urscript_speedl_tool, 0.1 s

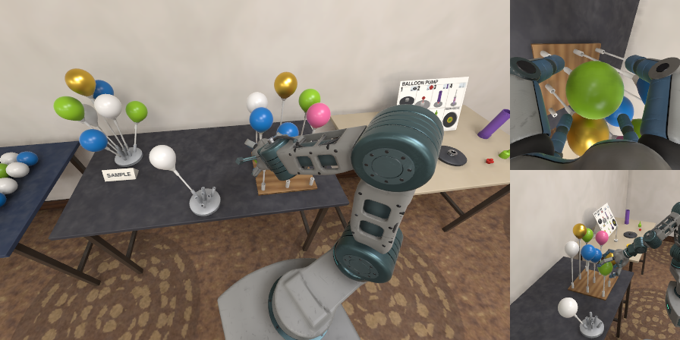R 40 558 567, -4 71 70, 53 -58 62, 120, tips 0 -70 157, 69 0 157, 0 70 157, -70 0 157. Base. Camera 1564, 0 75 66, 100 0 0

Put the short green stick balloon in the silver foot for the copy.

speedl(in_tool([-0.002, -0.007, 0.063, 0.00, 0.00, 0.00]), a=5)
rq_move(90)
set_thumb([0.000, 0.000, 0.000])
set_index([0.000, 0.000, 0.000])
set_middle([0.000, -0.025, 0.000])
set_ring([0.025, 0.000, 0.000])
set_base([0.000, 0.000, 0.00])
